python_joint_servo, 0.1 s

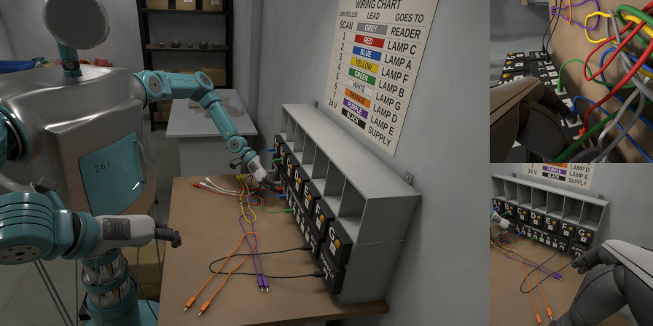R joints 69 83 -64 129 111 -46 10, 362 -199 295, -24 46 -85, 82 57 8, 96, tips 15 -12 123, 21 106 124, 4 106 125. L joints 26 83 -66 101 -78 -13 92, 448 461 67, 65 37 -66, -49 87 0, 16, tips 15 -25 124, 15 -69 125, 6 -43 71. Torso joints 357. Base. Camera 683 -537 692, -30 84 -46, 93 36 3
right.servo_j([1.204, 1.443, -1.126, 2.246, 1.941, -0.797, 0.179])
right.gripper.move(0.096)
right.move_thumb(0.015, -0.012, 0.123)
right.move_index(0.021, 0.106, 0.124)
right.move_middle(0.004, 0.106, 0.125)
left.servo_j([0.446, 1.455, -1.155, 1.756, -1.367, -0.219, 1.604])
left.gripper.move(0.016)
left.move_thumb(0.015, -0.025, 0.124)
left.move_index(0.015, -0.069, 0.125)
left.move_middle(0.006, -0.043, 0.071)
torso.move(0.357)
base.move(0.000, 0.000, 0.000)

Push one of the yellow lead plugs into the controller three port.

left.servo_j([0.455, 1.561, -1.164, 1.895, -1.099, -0.109, 1.478])
left.gripper.move(0.015)
left.move_index(0.015, -0.067, 0.125)
left.move_middle(0.006, -0.044, 0.072)
